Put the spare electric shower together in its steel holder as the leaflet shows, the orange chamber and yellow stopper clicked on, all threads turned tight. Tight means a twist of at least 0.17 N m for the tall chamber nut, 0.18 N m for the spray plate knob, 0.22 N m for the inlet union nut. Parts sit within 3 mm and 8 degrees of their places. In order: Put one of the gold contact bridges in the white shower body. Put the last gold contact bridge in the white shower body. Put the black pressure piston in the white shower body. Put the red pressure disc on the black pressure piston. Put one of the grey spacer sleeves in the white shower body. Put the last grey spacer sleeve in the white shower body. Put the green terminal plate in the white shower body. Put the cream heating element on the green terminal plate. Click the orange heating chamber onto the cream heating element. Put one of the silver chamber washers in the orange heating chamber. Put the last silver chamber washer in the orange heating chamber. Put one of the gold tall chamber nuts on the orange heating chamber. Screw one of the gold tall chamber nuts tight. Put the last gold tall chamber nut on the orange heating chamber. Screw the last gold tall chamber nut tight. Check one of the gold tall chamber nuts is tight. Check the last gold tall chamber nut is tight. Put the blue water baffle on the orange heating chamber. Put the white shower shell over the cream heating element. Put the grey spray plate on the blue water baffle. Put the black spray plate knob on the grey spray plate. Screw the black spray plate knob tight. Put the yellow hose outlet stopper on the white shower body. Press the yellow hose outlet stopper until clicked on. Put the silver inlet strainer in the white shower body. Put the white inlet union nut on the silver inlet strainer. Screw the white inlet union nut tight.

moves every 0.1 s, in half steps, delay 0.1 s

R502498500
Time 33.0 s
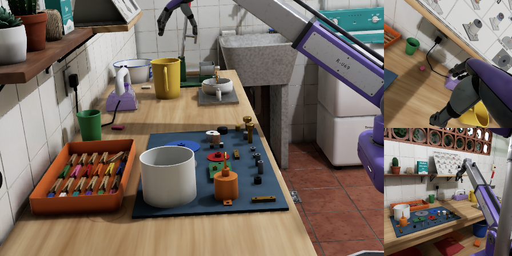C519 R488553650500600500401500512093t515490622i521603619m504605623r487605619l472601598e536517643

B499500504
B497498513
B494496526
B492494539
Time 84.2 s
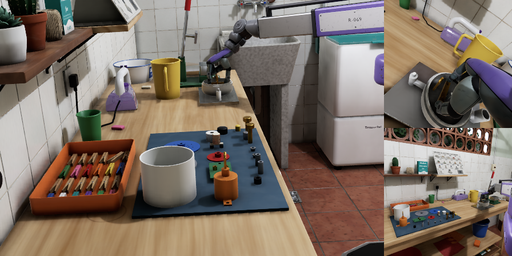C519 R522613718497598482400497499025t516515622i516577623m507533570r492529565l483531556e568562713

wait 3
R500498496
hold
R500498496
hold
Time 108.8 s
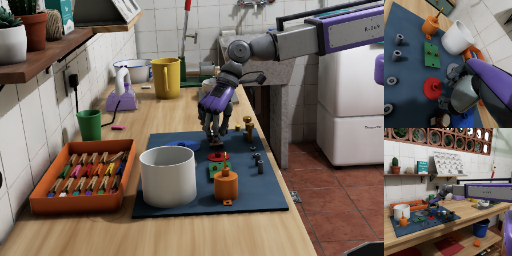C519 R514614557493600506443501418030t515525621i524570623m506570623r491531578l481532571e555560584

R499518488498498500500
hold
hold
hold
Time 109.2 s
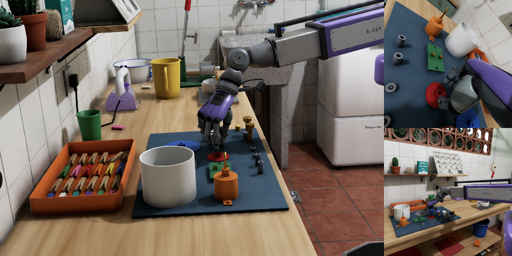C519 R514617556493600505443500418030t515525621i524570623m506570623r491531578l481532571e555563583

hold
hold
R502500504
hold
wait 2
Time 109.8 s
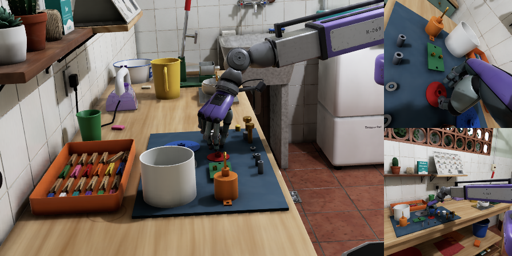C519 R514617556493600505443500418030t515525621i524570623m506570623r491531578l481532571e555563584

R502504502
R502510502
R500516502
R500516502
R500514502
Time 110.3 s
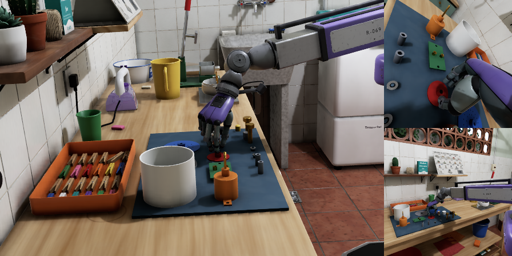C519 R514620556493600505443500418030t515525621i524570623m506570623r491531578l481532571e555565584

R502514502
R500514500
R500514500
hold
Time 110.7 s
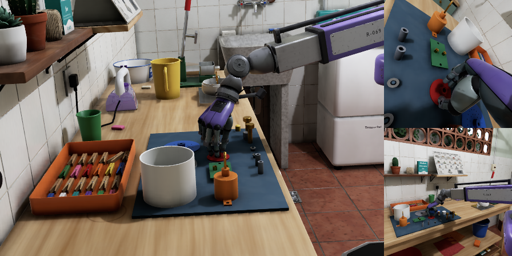C519 R514623556493600505443500418030t515525621i524570623m506570623r491531578l481532571e555568584

R502502502
hold
Rt500503500i500499500m500496500
Rt500504500i500497500m500495500
Rm500495500
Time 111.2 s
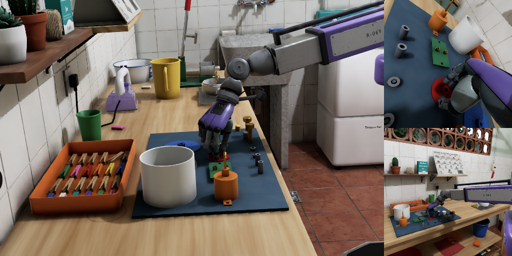C519 R514624556493600505443500418027t515526621i524569623m506568623r491531578l481532571e555568584

Rt500503500i500497500m500495500
Rt500503500i500497500m500495500
Ri500497500m500495500
Rt500503501i500497500m500495500
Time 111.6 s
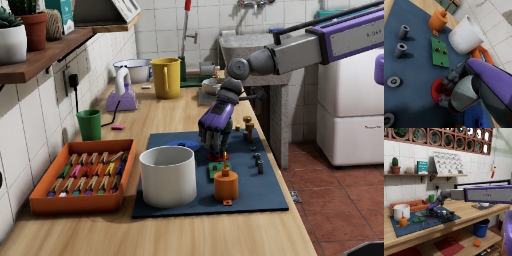C519 R514623556493600505443500418018t515530621i524565623m506561623r491531578l481532571e555568584

Rt500503501i500497500m500495500
Rt499504500i500497500m500495500
Rt499500500i500496500m500500499
Ri500496499m500500499
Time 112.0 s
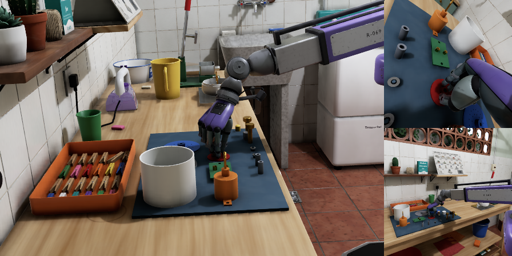C519 R514623556493600505443500418013t515532623i524562623m507558624r491531578l481532571e555568584

Ri500496499
hold
Rt501506498i499501500m500497499r500500499l501500500
Rt501511497i499500500m499495498r500499496l501500497
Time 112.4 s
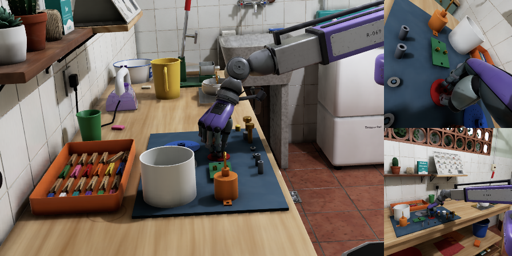C519 R514623556493600505443500418013t515531622i524559622m507559623r491531578l481532571e555568584

Rt502514495i499497499m499493497l502499496
Rt501512496i499495499r500499496
Rt500510497i499494499r500499496l502500496
Rr500499496l502500496
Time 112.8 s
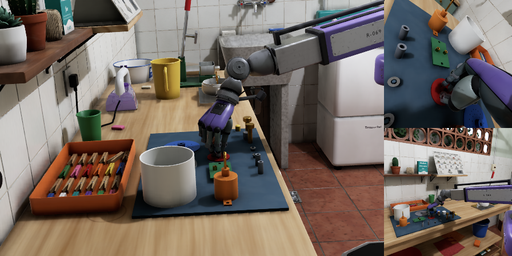C519 R514623556493600505443500418009t516535621i524560622m506558623r492530575l483531567e555568584

Rr500499496l501499496
Rr500499496l501499496
R500496500
R502480502i499496499r500499496l501500497
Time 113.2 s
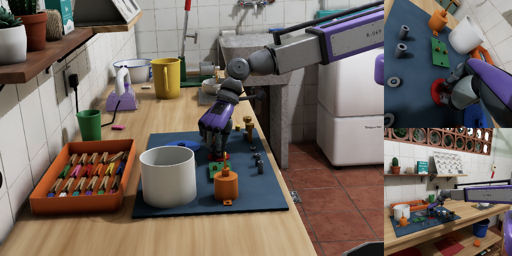C519 R514623556493600505443500418009t516534622i523559622m506558623r492529570l484530561e555568584

R501456506
R501430524500504500500t499511496r500499496l500500498
R501414544500508500500
R504418573500512500500
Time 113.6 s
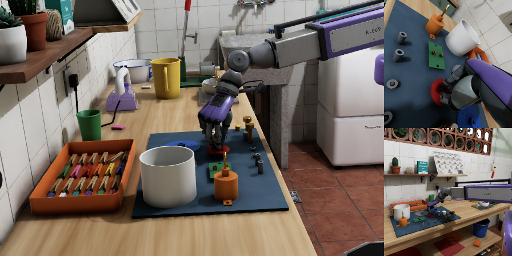C519 R514614559493600505442500419009t515534622i523559622m506558623r492528567l483530558e556558587

R504428593500514500500r500501497l500501499
R504444611500518500500
R504456615500520500500
R505468619500520500500
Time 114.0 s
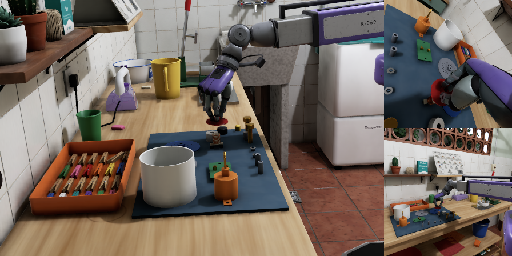C519 R515601577493600505434499425009t515534622i523559622m506558623r492529564l483531556e560549602

R505472621502520500500
R505476623502520498500
R505476623502520498500
R504476625500520500500
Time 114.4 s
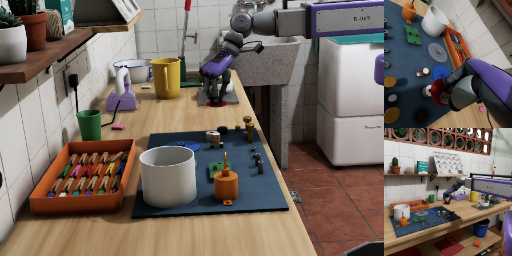C519 R517595601494600506424500435009t515534622i523559622m506558623r492529564l483531556e563544619

R503478623502520500500
R503478623502520500500
R503478621502520500500
R505476623502522500500t499510496r500500498
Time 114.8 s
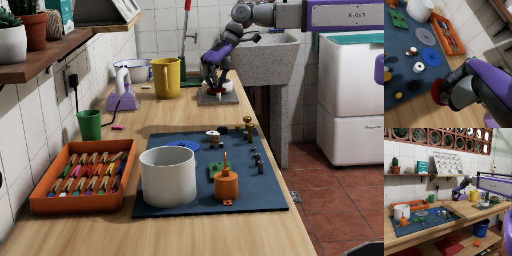C519 R517591625495600507416499445009t515534622i523559622m506558623r492529564l483531556e566541636

R505476621502522500500
R505478621500520498500
R503478621500520500500
R503476623502520500500
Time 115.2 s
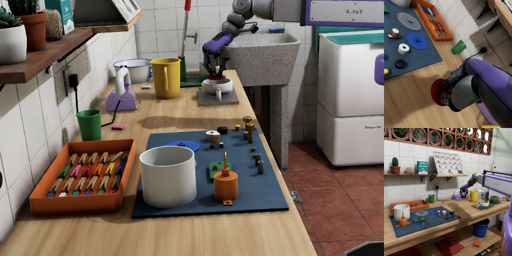C519 R519587646496600507410500456009t514534622i523559622m506558623r492529564l483531556e567538649

R503476621502520500500
R505476621502520498500
R505476621502522500500
R505476621502522500500
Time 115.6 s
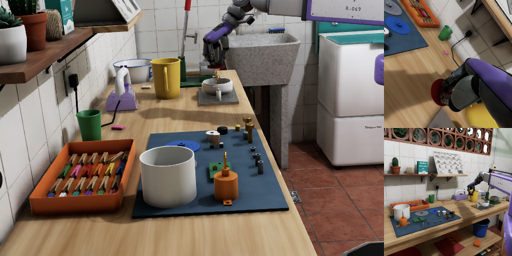C519 R520583670497600507405500469009t514534621i523559622m506558623r492529563l483531556e568534666

R503478621502520500500
R503484621502520500500
R503492619502520500500
R504514615502520500500
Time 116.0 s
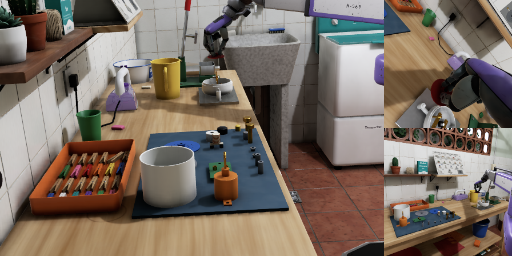C519 R521578697498600508401500484009t514534621i523559622m506558623r492529563l483531556e569530688

R504536611502520500500
R504568593500516500500
R503588569500512500500
R501602542502508500500
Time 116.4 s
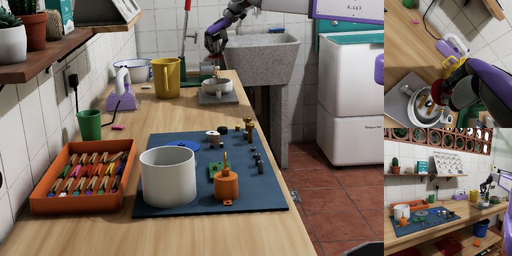C519 R522587718500600508400500496009t514534621i523559622m506558623r492529563l483531556e568540703

R502602522
R501580506502502500500
R500554500
R500526498
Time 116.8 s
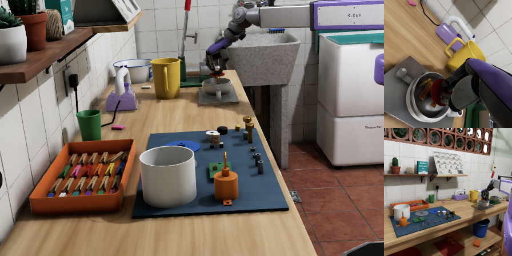C519 R522605723500600508400500499009t514534621i523559622m506558623r492529563l483531556e568554705

R500510496
hold
hold
hold
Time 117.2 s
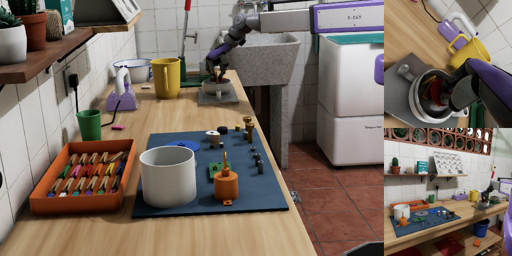C519 R522608722500600508400500499009t514534621i523559622m506558623r492529563l483531556e568555705

hold
hold
R500496496
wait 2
Rt499509497
hold
